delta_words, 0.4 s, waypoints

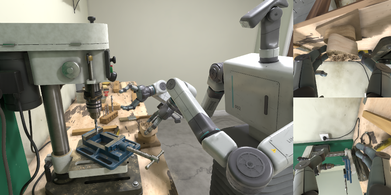R -120 310 888, -83 10 -55, 8 99 6, 70, tips 0 -44 146, 12 43 146, -12 43 147. L 10 408 781, -64 75 13, -20 0 -98, 75, tips 0 50 145, 12 -42 147, -12 -42 147. Camera 1338, 0 32 95, 100 1 0

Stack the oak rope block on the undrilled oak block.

R right 0 open 1t500500500i500500500m500500500 L right 6 up 66 near 1 open 34t500515501i500479500m500479500
